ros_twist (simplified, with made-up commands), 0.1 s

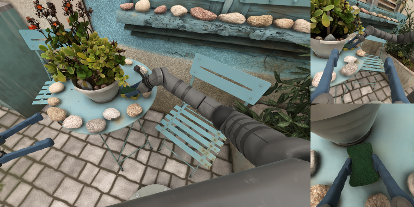R 674 8 820, 39 63 -68, 85 -53 0, 51. L 385 310 1005, 49 -86 -14, -86 -51 8, 124. Camera 93 -16 1420, 60 -13 -79, -21 -98 0

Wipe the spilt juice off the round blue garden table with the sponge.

right_twist: {linear: {x: -0.062, y: 0.043, z: 0.001}, angular: {x: 0.00, y: 0.00, z: 0.00}}
right_gripper: {position: 0.050}
left_twist: {linear: {x: 0.000, y: 0.000, z: 0.000}, angular: {x: 0.00, y: 0.00, z: 0.00}}
left_gripper: {position: 0.124}
